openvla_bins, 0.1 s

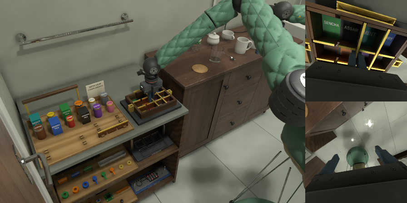R 610 -273 1264, -3 76 65, 96 -15 22, 110. L -10 -12 1287, -3 77 64, 84 -33 43, 4. Base. Camera 1609, 3 -76 -65

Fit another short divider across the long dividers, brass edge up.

128 128 128 128 128 128 255 128 128 128 128 128 128 35 128 128 128
